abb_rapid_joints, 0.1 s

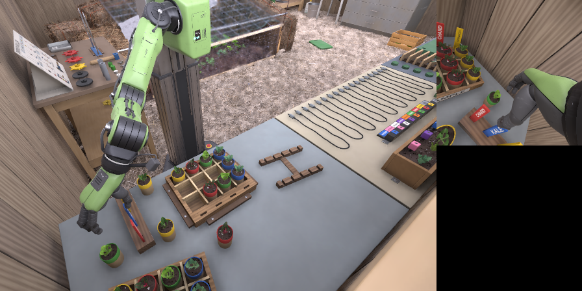R joints 40 48 64 -93 56, 505 -647 981, -5 -6 -100, 8 -100 5, 68, tips 15 5 125, 24 88 126, 7 88 125, -10 40 66. Torso joints 704. Base. Camera 892 -649 1485, -52 50 -69, 71 71 -2
MoveAbsJ [40.5,47.6,63.7,-92.8,56.0], vmax, fine, tool0;
g_MoveTo 68.1;
Set_thumb [14.8,4.9,124.6];
Set_index [24.1,88.0,125.8];
Set_middle [6.7,88.0,125.4];
Set_ring [-9.9,40.3,65.9];
Set_torso [703.6];
Set_base [0.0,0.0,0.0];

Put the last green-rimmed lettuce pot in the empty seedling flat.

MoveAbsJ [42.9,48.1,51.7,-82.2,68.9], vmax, fine, tool0;
g_MoveTo 68.3;
Set_thumb [14.9,4.8,124.6];
Set_index [24.0,88.2,125.8];
Set_middle [6.7,88.2,125.5];
Set_ring [-9.9,40.2,65.1];
